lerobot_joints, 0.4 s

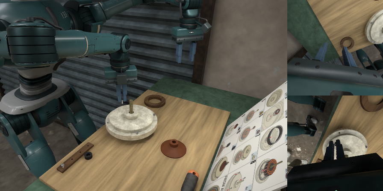R joints 99 2 -102 99 -83 77 -36, 347 75 928, 0 0 -100, 75 66 0, 8. L joints 121 47 -119 88 -69 86 -5, 502 290 1045, 0 0 -100, -64 -77 0, 45. Torso joints 383. Base. Camera 759 -464 1318, -44 75 -49, 86 51 0
{"right_j1.pos": 98.6, "right_j2.pos": 1.8, "right_j3.pos": -102.1, "right_j4.pos": 99.4, "right_j5.pos": -83.1, "right_j6.pos": 76.8, "right_j7.pos": -35.8, "right_grip.pos": 7, "left_j1.pos": 121.4, "left_j2.pos": 47.4, "left_j3.pos": -118.7, "left_j4.pos": 88.4, "left_j5.pos": -69.4, "left_j6.pos": 86.2, "left_j7.pos": -4.7, "left_grip.pos": 41, "t1.pos": 382.9, "forward.pos": 0.0, "left.pos": 0.0, "turn_left.pos": 0.0}

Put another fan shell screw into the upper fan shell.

{"right_j1.pos": 95.9, "right_j2.pos": -3.5, "right_j3.pos": -103.0, "right_j4.pos": 93.5, "right_j5.pos": -84.7, "right_j6.pos": 75.7, "right_j7.pos": -40.4, "right_grip.pos": 0, "left_j1.pos": 121.4, "left_j2.pos": 47.5, "left_j3.pos": -118.7, "left_j4.pos": 88.4, "left_j5.pos": -69.4, "left_j6.pos": 86.2, "left_j7.pos": -4.7, "left_grip.pos": 41, "t1.pos": 383.0, "forward.pos": 0.0, "left.pos": 0.0, "turn_left.pos": 0.0}
